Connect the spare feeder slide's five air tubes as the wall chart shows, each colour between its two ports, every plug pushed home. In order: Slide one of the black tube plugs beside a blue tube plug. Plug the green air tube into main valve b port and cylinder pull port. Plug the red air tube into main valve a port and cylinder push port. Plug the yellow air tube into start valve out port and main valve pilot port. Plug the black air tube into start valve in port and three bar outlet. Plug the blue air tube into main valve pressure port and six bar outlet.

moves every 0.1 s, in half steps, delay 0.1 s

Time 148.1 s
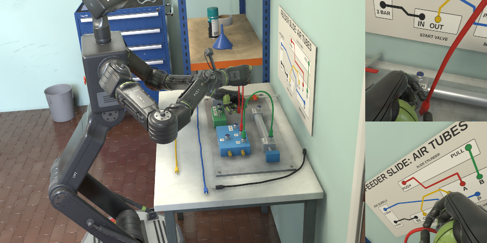C527 R544671680523531592597486481000t518536607i519552608m507545563r489543556l478542551e470672577 L546730708537570439411509456009t517471606i518436608m506456574r490460566l479461560e450714779

hold
hold
hold
hold
hold
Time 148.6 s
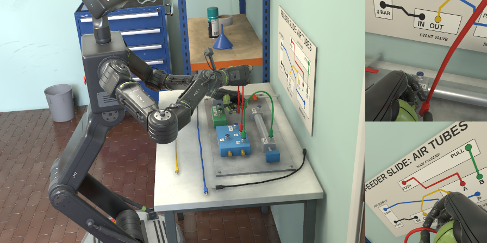C527 R544671680523531592597486481000t518536607i519552608m507545563r489543556l478542551e470672577 L546730708537570439411509456009t517471606i518436608m506456574r490460566l479461560e450714779

hold
hold
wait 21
L497496503t500495500i500505500
hold
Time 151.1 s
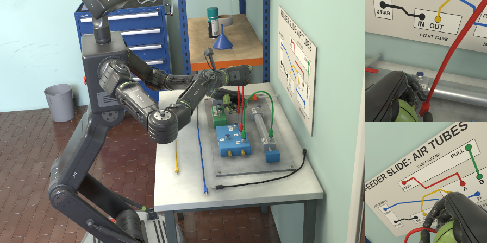C527 R544671680523531592597486481000t518536607i519552608m507545563r489543556l478542551e470672577 L546730708537570439411509456009t517471606i518436608m506456574r490460566l479461560e450714779

Li500505500
Li500505500
Lt500503500i500501499
Lt501500499i501503498m500500499r500500499l500499499
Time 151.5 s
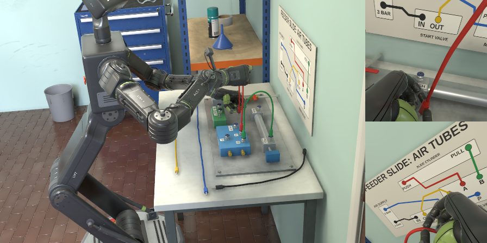C527 R544671680523531592597486481000t518536607i519552608m507545563r489543556l478542551e470672577 L546730708537570439411509456002t517466607i518441609m506456574r490460566l479461560e450714779

Lt501497497i501503497m500500497r500500497l501500497
Ll501499497
Lt500496499i500504499m500500497r500500497
Lm500500497r500500497l501499498
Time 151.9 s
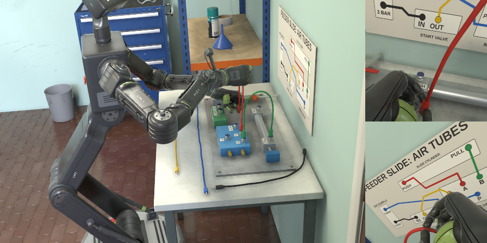C527 R544671680523531592597486481000t518536607i519552608m507545563r489543556l478542551e470672577 L546730708537570439411509456002t518466605i519442607m506456572r490460563l479461557e450714779

Lm500500497r500500497l500500498
Lt500496499i501505498m500500497r500500497l500500498
hold
Lt500495498m500500497r500499497l500499498
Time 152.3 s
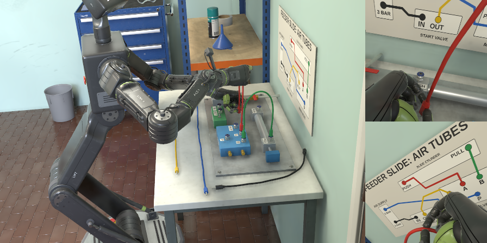C527 R544671680523531592597486481000t518536607i519552608m507545563r489543556l478542551e470672577 L546730708537570439411509456002t518466606i518442608m506456568r490460560l479460555e450714779

hold
Lm500500497l500499498
Lt501494497i501507496m500499498r500499499
Lt501488494i502512493m500499500r499498500
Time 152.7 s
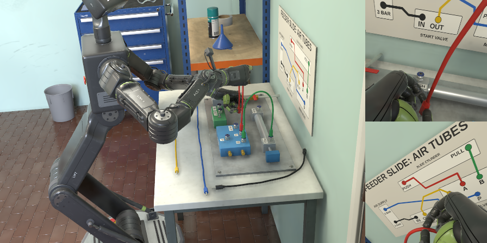C527 R544671680523531592597486481000t518536607i519552608m507545563r489543556l478542551e470672577 L546730708537570439411509456002t517466606i518442608m507456565r490459557l478459552e450714779

Lt502482490i504517489
Li504517489m500499500r500499499
Li504518488m500500499
hold
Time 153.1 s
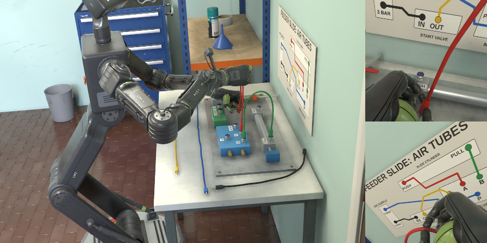C527 R544671680523531592597486481000t518536607i519552608m507545563r489543556l478542551e470672577 L546730708537570439411509456001t518465605i518443608m507455564r490457557l478459552e450714779

Lm500500499
R497498503 L499494503
R501500506496504502500 L501478513498504501500
R507504510495512502500 L507460525496508502500
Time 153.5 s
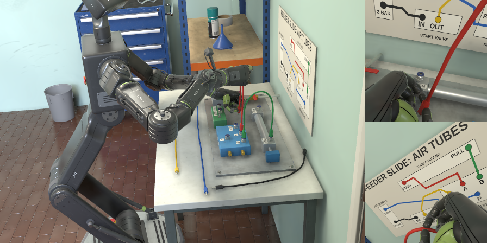C527 R544671681523531592597486481000t518536607i519552608m507545563r489543556l478542551e470672577 L546729708537570439411509456000t517464605i519443608m507455563r490457556l478459551e450714779

R511506515491518504500 L513450536495510502500e518460542
R514510518490522507500 L521452539494512501500e521452543
R517510519488522507500 L534466542492514501500e522452536
R517512519488524507500e542510541 L545480544491516504500e525452526
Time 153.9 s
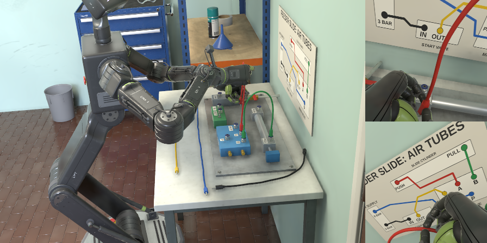C527 R547673683532537587595488470000t518536607i519552608m507545563r489543556l478542551e475675582 L549720714532568434408506462000t517464605i519443608m507455563r490457556l478459551e453706787

R516510517489524505500 L552490545491516504500
R514508516489522505500 L552492545492516501500
R510508513492516506500 L546494541492514501500
R507506510493512503500 L539494533494510501500
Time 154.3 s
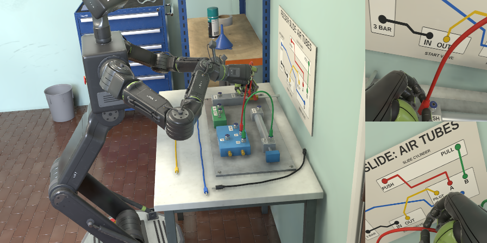C527 R552676686544546577589489456000t518536607i519552608m507545563r489543556l478542551e484678590 L560718723521565427404502473000t517464605i519443608m507455563r490457556l478459551e459696791

R502502505496508502500 L521496517
hold
L496496500500500500500
hold
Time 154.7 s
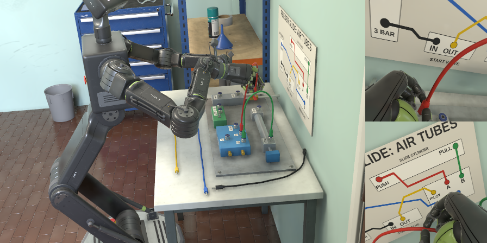C527 R553678687548549573586489451000t518536607i519552608m507545563r489543556l478542551e487678594 L565717727518563424402501478000t517464605i519443608m507455563r490457556l478459551e462692791

hold
hold
L502500480496500500500
L505502461490500498500
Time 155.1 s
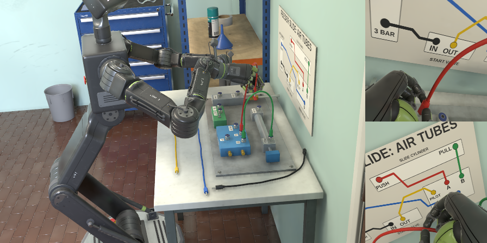C527 R553677687548549573586489451000t518536607i519552608m507545563r489543556l478542551e487678594 L565717727518562424402500478000t517464605i519443608m507455563r490457556l478459551e462692791

L506504449489500494500
L506504449489500494500
L505506456492500497500
L502508471
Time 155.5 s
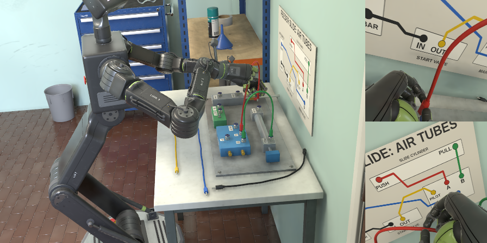C527 R553678687548549573586489451000t518536607i519552608m507545563r489543556l478542551e487678594 L567718716519555419402501478000t517464605i519443608m507455563r490457556l478459551e464696784

L500504485497500499500
hold
hold
hold
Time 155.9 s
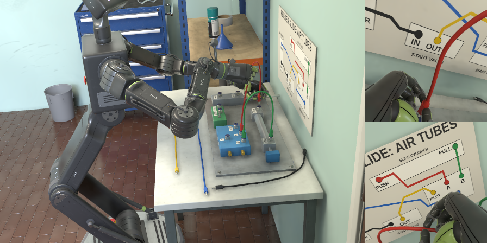C527 R553677687548549573586489451000t518536607i519552608m507545563r489543556l478542551e487678594 L567720713519554418402501478000t517464605i519443608m507455563r490457556l478459551e465697781

hold
Lt503484492l500499499
hold
hold
hold
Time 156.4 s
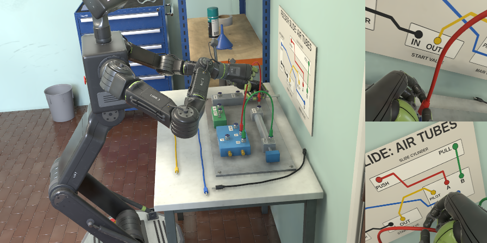C527 R553677687548549573586489451000t518536607i519552608m507545563r489543556l478542551e487678594 L567720713519554418402501478000t518464605i519443608m507455563r490457556l478458551e465697781

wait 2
L498504501
L499508503
L496512502
L496512502
L496512502
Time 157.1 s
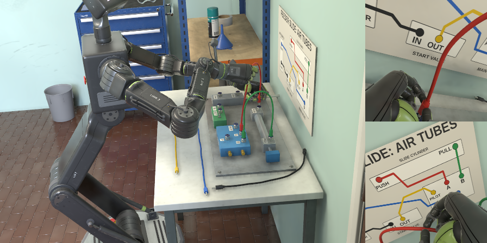C527 R553678687548549573586489451000t518536607i519552608m507545563r489543556l478542551e487678594 L568722713519554418402501478000t518464605i519443608m507455563r490457556l478458551e465698781

L498510501
hold
hold
hold
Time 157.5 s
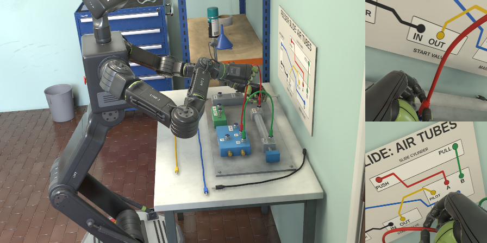C527 R553677687548549573586489451000t518536607i519552608m507545563r489543556l478542551e487678594 L568723713519554418402502478000t518464605i519443608m507455563r490457556l478458551e465698780

L495514502t503482490i505520485
L495524502t503480489i505521483
L495532502i505522483e498504496
L493536503
